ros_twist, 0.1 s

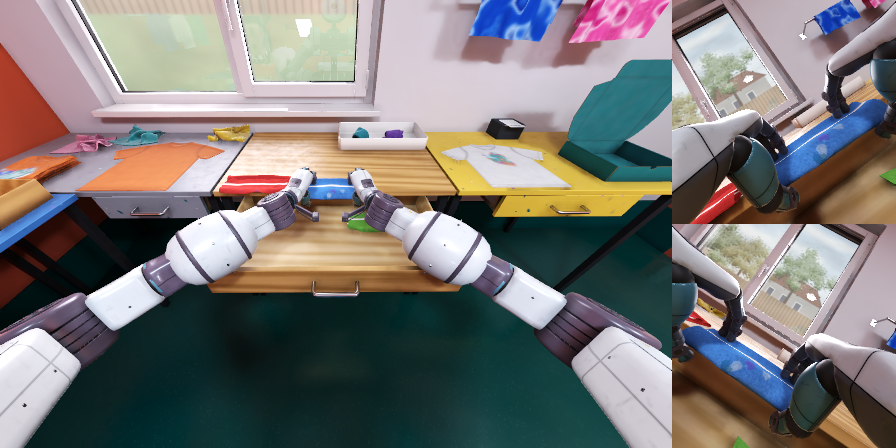R 958 -66 756, 65 12 -75, 74 12 66, 58, tips 21 19 153, 30 97 155, 5 97 155. L 959 98 758, 66 -11 -75, -73 13 -67, 57, tips 21 -19 153, 30 -97 154, 6 -97 154. Base. Head 0 42. Camera 266 0 1220, 74 0 -67, 0 -100 0

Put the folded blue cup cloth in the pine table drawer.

right_twist: {linear: {x: 0.000, y: 0.000, z: 0.000}, angular: {x: 0.00, y: 0.00, z: 0.00}}
right_gripper: {position: 0.057}
right_thumb: {thumb_x: 0.000, thumb_y: 0.000, thumb_z: 0.000}
right_index: {index_x: 0.000, index_y: 0.000, index_z: 0.000}
right_middle: {middle_x: 0.000, middle_y: 0.000, middle_z: 0.000}
left_twist: {linear: {x: 0.014, y: 0.000, z: -0.005}, angular: {x: 0.00, y: 0.00, z: 0.00}}
left_gripper: {position: 0.057}
left_thumb: {thumb_x: 0.000, thumb_y: 0.000, thumb_z: 0.000}
left_index: {index_x: 0.000, index_y: 0.000, index_z: 0.000}
left_middle: {middle_x: 0.000, middle_y: 0.000, middle_z: 0.000}
cmd_vel: {linear: {x: 0.000, y: 0.000}, angular: {z: 0.00}}
head: {pan: 0.00, tilt: 0.00}
